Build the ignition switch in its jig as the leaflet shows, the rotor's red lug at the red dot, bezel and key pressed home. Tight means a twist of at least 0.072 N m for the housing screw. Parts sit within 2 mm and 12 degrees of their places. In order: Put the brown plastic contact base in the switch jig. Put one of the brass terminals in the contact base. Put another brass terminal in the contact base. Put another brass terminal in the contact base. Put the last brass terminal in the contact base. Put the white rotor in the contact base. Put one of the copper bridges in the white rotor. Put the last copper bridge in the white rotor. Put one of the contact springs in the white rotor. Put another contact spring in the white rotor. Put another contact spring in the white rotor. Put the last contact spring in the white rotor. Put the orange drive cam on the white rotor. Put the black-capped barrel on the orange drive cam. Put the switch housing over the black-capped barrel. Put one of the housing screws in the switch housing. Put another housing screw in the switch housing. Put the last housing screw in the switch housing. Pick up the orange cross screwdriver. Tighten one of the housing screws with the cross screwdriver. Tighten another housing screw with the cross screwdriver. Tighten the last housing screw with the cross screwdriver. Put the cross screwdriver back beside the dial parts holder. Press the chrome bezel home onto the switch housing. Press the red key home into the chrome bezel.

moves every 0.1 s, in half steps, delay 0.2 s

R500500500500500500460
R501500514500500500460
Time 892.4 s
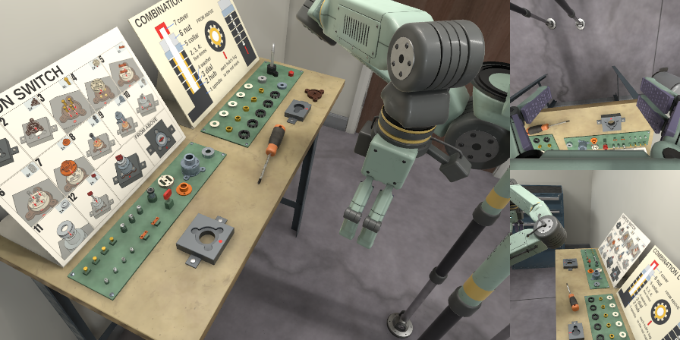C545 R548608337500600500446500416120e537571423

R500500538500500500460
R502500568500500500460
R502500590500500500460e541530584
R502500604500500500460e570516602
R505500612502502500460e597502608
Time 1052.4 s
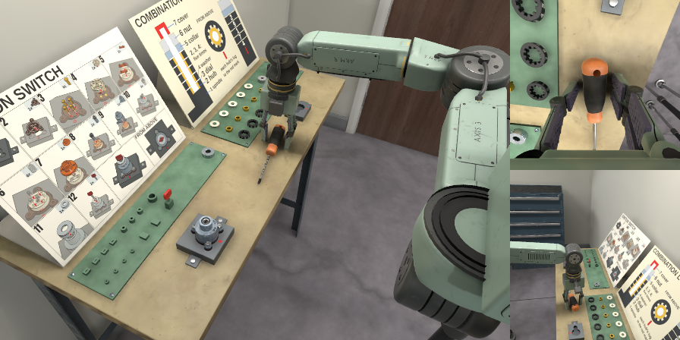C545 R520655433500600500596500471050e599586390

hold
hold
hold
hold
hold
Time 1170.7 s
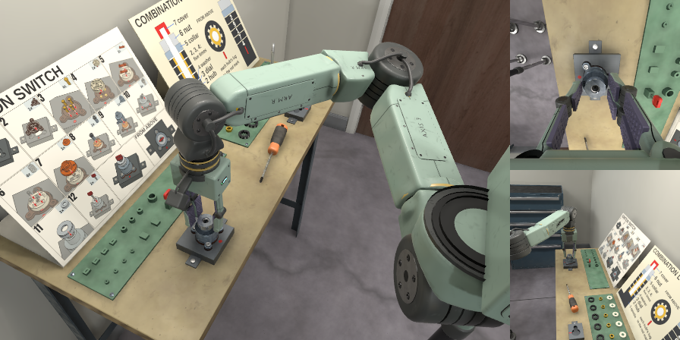C545 R482641356500600500410500543039e563588397

R462466534500500500479
R439480556
R424494569
R422510573
R428520567
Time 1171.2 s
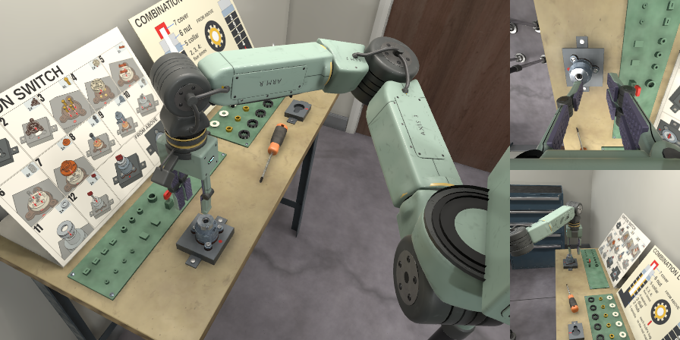C545 R475634363500600500410500543033e558586396

R453532545
R475536524
R491526511
hold
hold
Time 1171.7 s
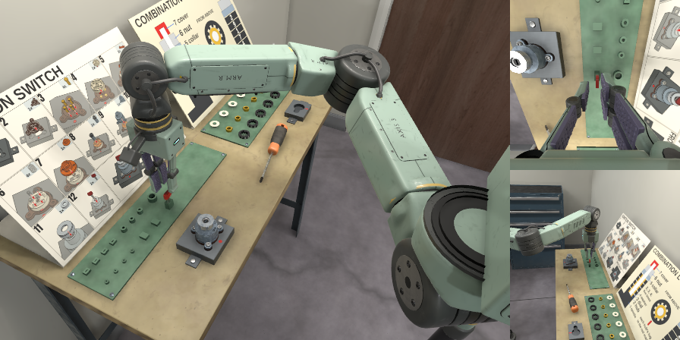C545 R461640377501600500410501543018e548590395

hold
R500510500496498502500
R502518502492498502500
R502522502494500502500
R500518502
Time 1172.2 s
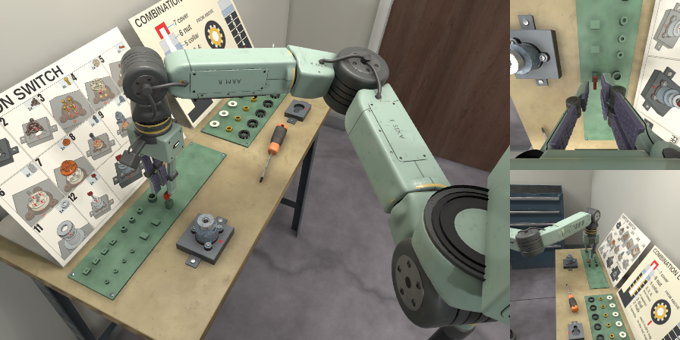C545 R460642377499600498409500542018e549592396

R500516500
R500512500
hold
R500502500
hold
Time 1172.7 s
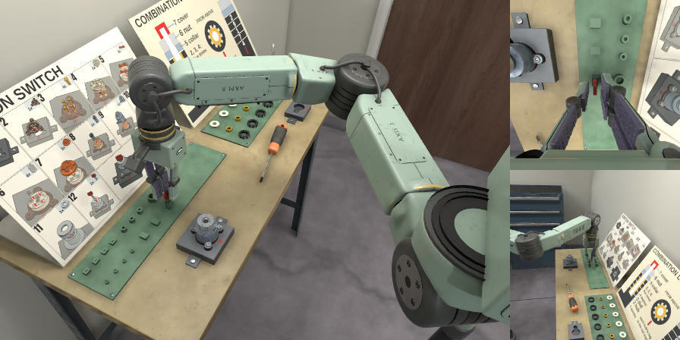C545 R460646377499600497409500542018e550594396

hold
R500500500500500500482
hold
hold
hold
hold
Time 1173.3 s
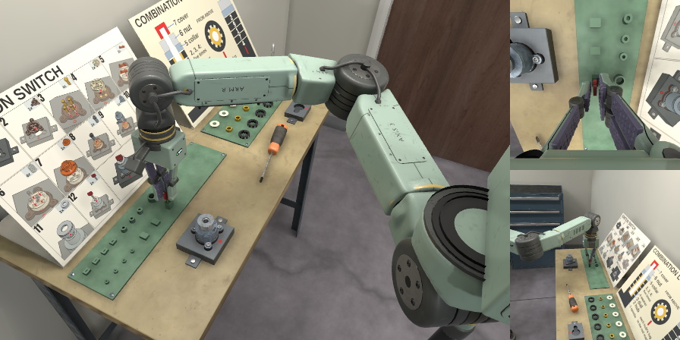C545 R460646377499600497409500542005e550594396

hold
hold
hold
hold
hold
